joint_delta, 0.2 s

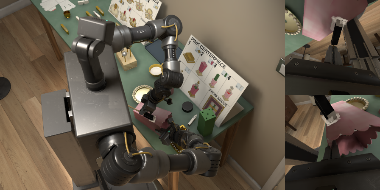R joints 57 -1 -129 71 -9 23 -139, 281 123 45, -47 67 -57, 82 58 0, 2. L joints 73 22 -120 121 -66 -1 -20, 218 194 146, -50 7 -86, -39 -91 15, 4. Torso joints 926. Base. Camera 91 -679 1565, 9 56 -82, 97 -24 -6

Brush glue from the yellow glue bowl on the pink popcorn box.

R500499500499499502501499 L506482516476500527507497 B500500500
